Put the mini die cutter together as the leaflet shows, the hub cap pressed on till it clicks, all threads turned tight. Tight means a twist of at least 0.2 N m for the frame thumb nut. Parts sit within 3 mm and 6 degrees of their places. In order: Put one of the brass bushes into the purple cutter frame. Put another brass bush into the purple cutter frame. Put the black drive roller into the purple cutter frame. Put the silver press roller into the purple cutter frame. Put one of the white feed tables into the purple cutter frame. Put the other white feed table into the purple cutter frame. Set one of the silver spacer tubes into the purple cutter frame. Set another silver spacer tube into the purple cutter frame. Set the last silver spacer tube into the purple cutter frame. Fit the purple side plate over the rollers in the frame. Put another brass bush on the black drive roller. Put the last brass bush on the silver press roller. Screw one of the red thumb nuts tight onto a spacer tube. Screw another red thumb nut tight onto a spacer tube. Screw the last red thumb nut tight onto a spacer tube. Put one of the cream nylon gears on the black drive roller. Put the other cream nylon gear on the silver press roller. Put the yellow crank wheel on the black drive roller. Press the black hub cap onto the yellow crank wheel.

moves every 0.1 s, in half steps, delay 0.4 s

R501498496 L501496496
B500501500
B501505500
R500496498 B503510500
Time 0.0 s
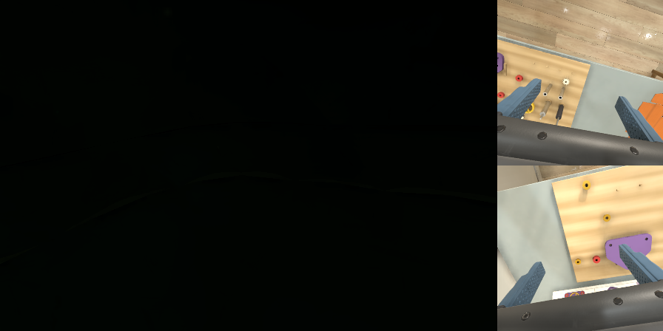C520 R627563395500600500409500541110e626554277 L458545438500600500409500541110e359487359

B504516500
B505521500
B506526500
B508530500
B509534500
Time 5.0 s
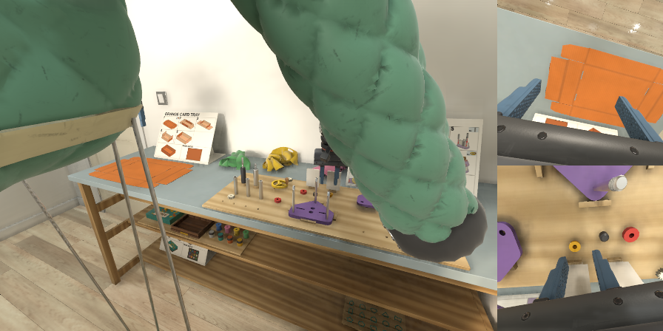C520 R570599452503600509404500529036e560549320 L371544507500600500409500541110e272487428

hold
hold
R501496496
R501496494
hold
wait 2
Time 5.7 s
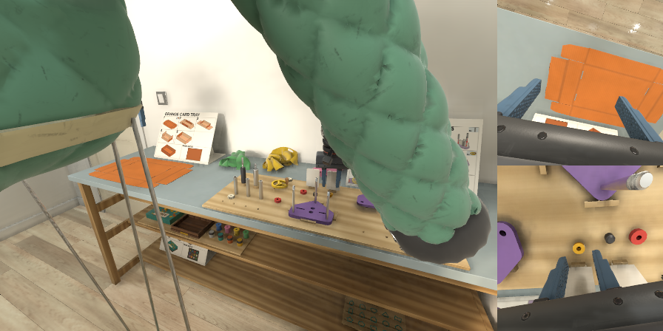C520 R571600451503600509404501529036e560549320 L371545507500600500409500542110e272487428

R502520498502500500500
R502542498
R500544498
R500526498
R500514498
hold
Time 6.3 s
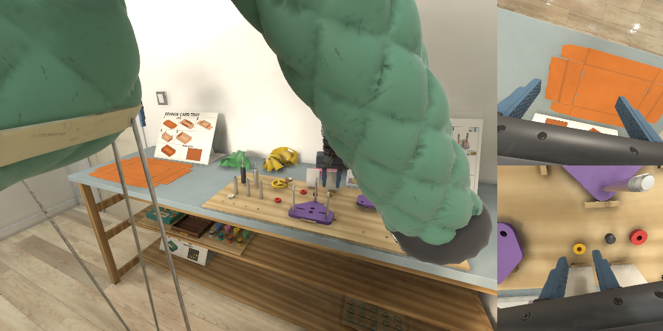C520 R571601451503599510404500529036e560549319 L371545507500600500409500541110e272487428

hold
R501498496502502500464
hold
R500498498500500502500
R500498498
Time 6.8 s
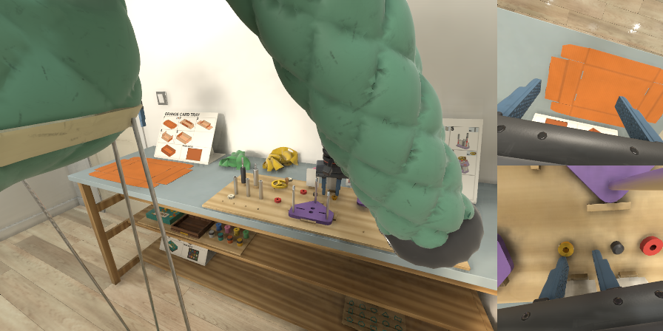C520 R571609451503599510404500528036e558550319 L371545507500600500409500542110e272487428

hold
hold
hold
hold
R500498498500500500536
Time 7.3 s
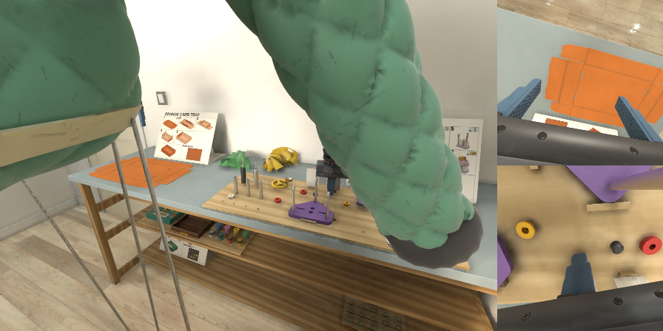C520 R571609451502599510404499529000e558550319 L371545507500600500409500541110e272487428

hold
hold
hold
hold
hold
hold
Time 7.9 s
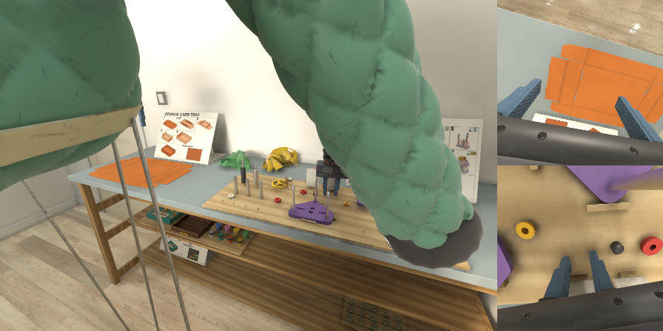C520 R571609451502599510404499529036e558550319 L371545507500600500409500542110e272487428

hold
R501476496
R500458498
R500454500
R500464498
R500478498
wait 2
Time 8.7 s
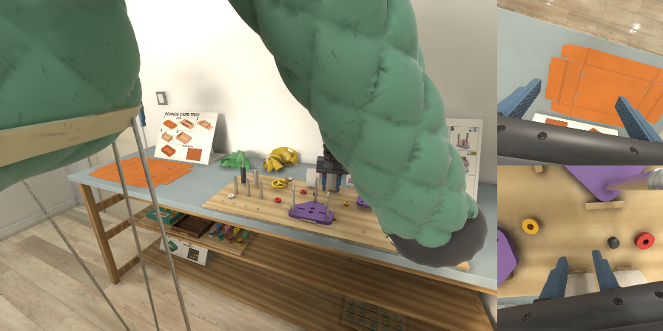C520 R571604451502599510404499529036e559550319 L371545507500600500409500541110e272487428

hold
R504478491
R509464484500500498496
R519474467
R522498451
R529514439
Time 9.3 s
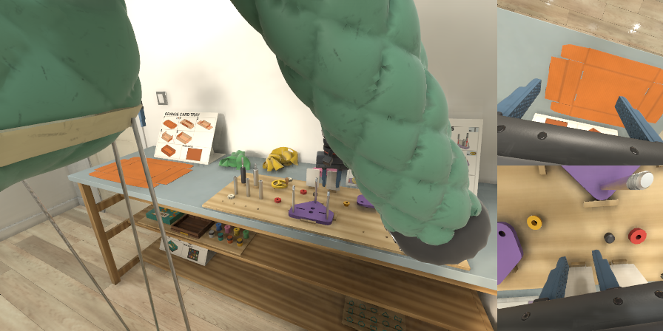C520 R571600452502599510404499529036e560549319 L371545507500600500409500542110e272487428

R532520435
R528518444
R521512459
R509506477
hold
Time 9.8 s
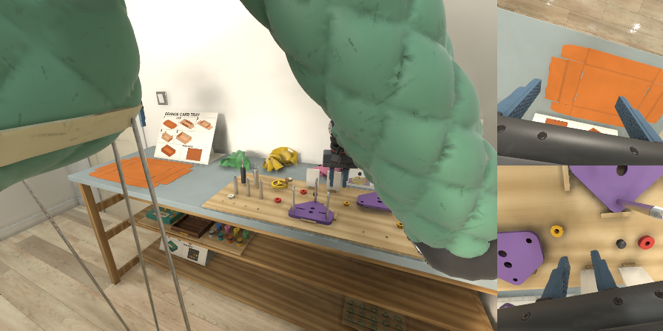C520 R576597442503599510404500529032e564547310 L371544507500600500409500542110e272487428

hold
hold
R503520496
R503540495500500502500
R501542494
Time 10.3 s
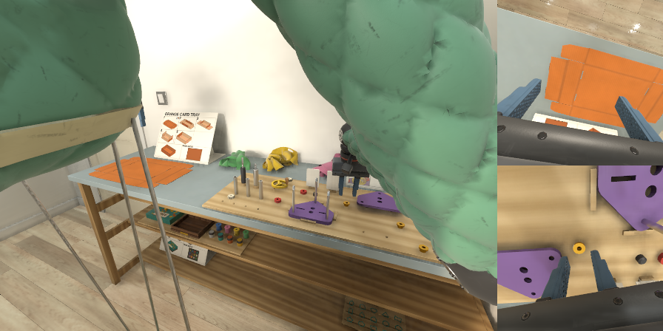C520 R580600434503599510404500529032e566547302 L371545507500600500409500541110e272488428

R501528496
R500512498
R500504498
hold
R500498498502500500468
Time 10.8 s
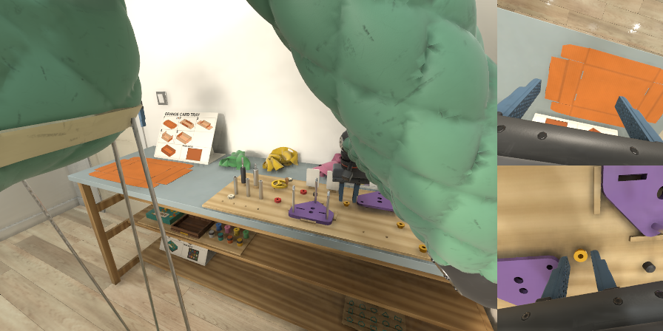C520 R580607433502600509404500529032e564548302 L371545507500600500409500542110e272488428

R500498498
hold
hold
hold
hold
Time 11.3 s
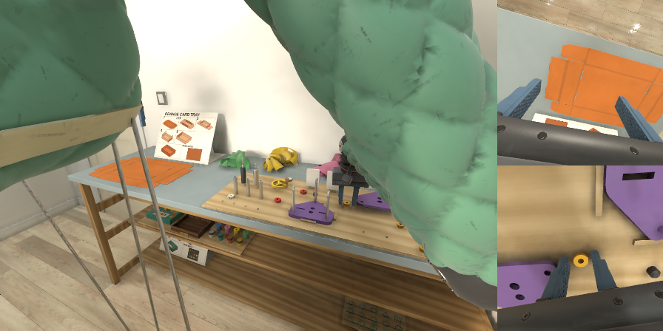C520 R580609433502599510404499529032e564548302 L371545507500600500409500541110e272487428

hold
R495476495500496500500
R485456493500490500500
R472460488500484500500
R461478482500476500500
R451490478500470500500
R444492476500466500500
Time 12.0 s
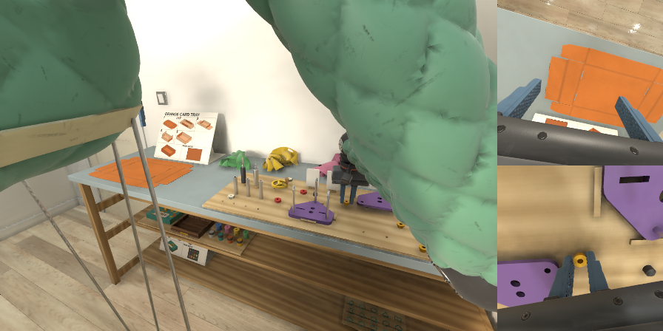C520 R579606433502599510404500527020e564548301 L371545507500600500409500542110e272488428

R440496475500464500500
R442496476500464502500
R440498475500464502500
R442496476502464500500
R444498474502466500500
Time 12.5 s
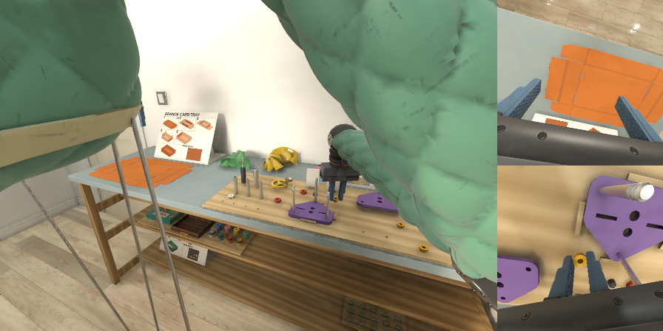C520 R567602428501599511400500502020e567546296 L371545507500600500409500541110e272487428

R451498478500470502500
R461500482500476502500
R472500486500482500500
R486498491500492500500
hold
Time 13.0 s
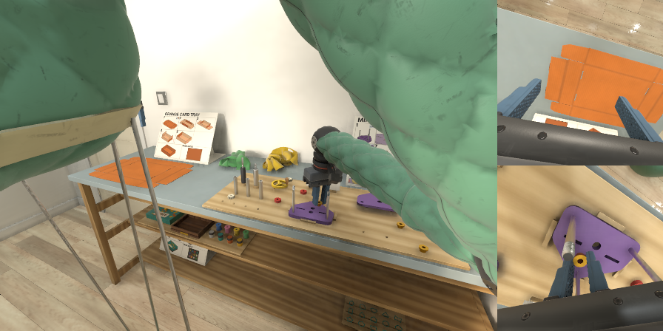C520 R551601423497599511405500470020e569544291 L371545507500600500409500541110e272488428

hold
hold
R502512500
R502524502
R500524500
R498516498
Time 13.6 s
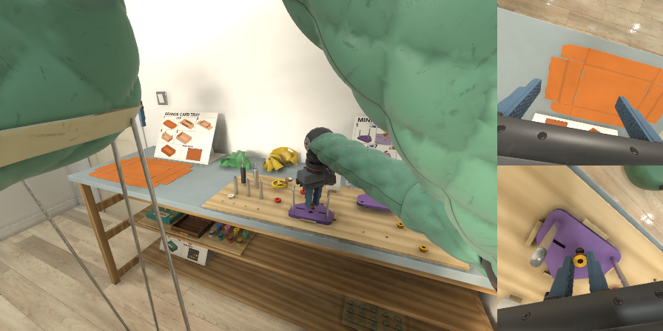C520 R546602421495599510408500460020e570543290 L371545507500600500409500541110e272488428

hold
hold
hold
hold
R500496498
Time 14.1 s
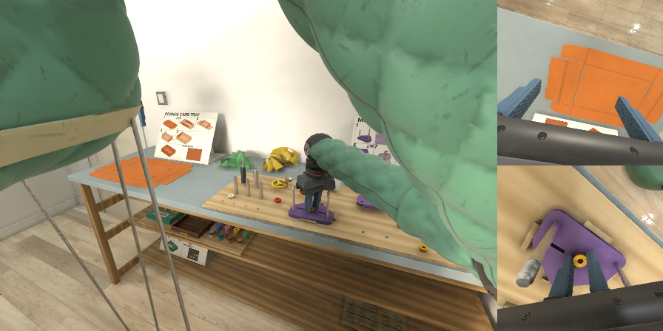C520 R546606421496599510408500460020e568544291 L371545507500600500409500542110e272488428

R500492498
R500490498
hold
hold
hold
R501504496
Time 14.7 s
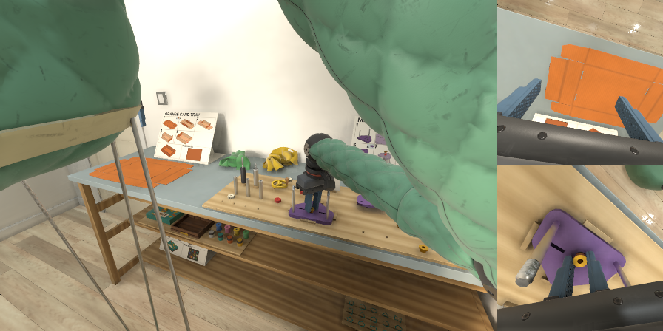C520 R546606421496599510408500460020e569544291 L371545507500600500409500541110e272488428

R501510496
R500508498500498500500
hold
R500498498500500500500
hold
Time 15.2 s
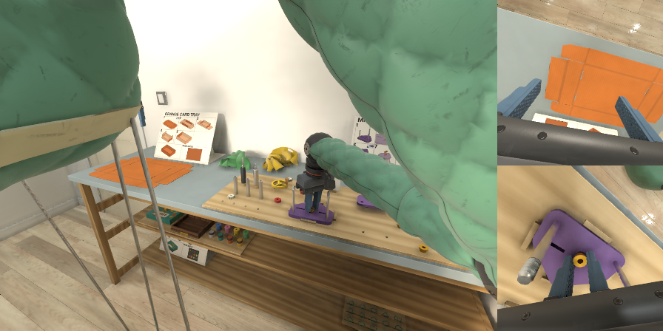C520 R546606421496599510408500460020e569544291 L371545507500600500409500541110e272488428

hold
R500500498
R501504496
hold
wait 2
R500498498500500500510
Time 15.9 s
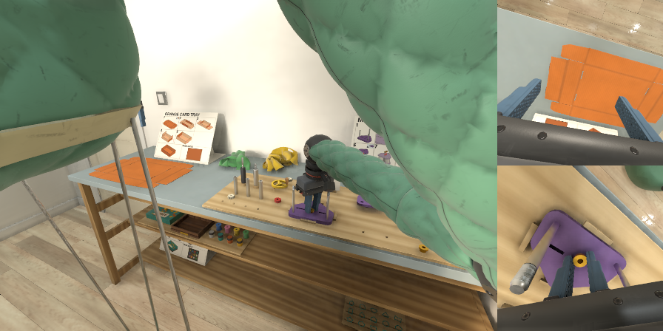C520 R546607421496599510408500460020e568544291 L371545507500600500409500541110e272488428

hold
hold
hold
hold
hold
R502480498
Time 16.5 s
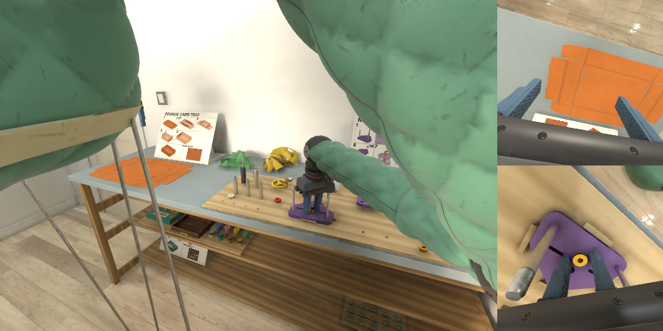C520 R546608421496599509408500460030e568544291 L371545507500600500409500541110e272488428

R505460497
R513436495502504500500
R520422490502506500500
R529414488500506500500
R533412486500508502500
R540428484502510502500
R546450483502512500507
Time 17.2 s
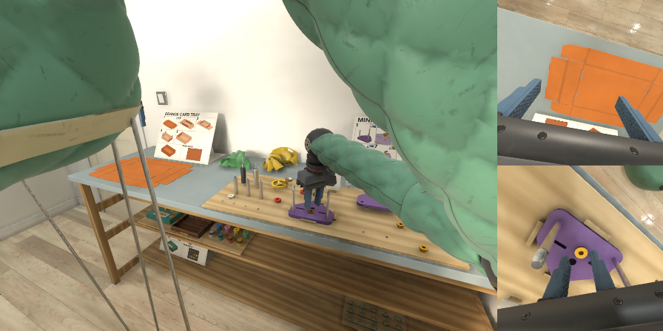C520 R547600421496599510408500461030e570542290 L371545507500600500409500542110e272488428

R564476476502516500500
R577500471502518500500
R586520467502520500500
R590532467504522501500e501492467
R591540465504522501500e496496469
